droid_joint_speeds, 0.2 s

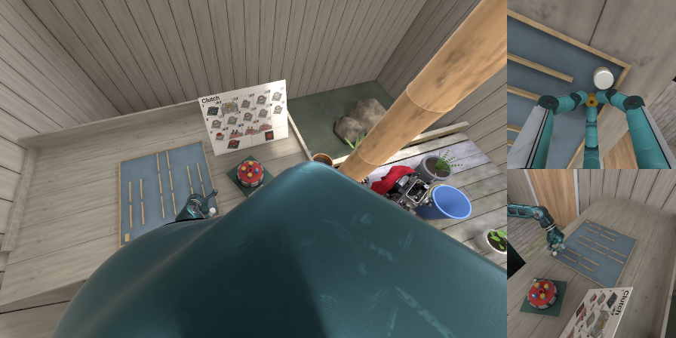R joints 8 -8 95 -25 -55 -138, 378 -83 24, 0 0 -100, -75 67 0, 16, tips 0 -16 152, 14 8 151, -14 8 152. Torso joints 830. Base. Head -53 63. Camera 69 -50 885, 28 -36 -89, -79 -61 0

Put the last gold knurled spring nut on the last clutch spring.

[0.00, -0.03, 0.32, 0.08, -0.26, -0.15, 0.99, 0.000, 0.000, 0.000, 0.000, 0.000, 0.000, 0.000, 0.000, 0.000, 0.000, 0.000, 0.000, 0.00, 0.00, 0.00]
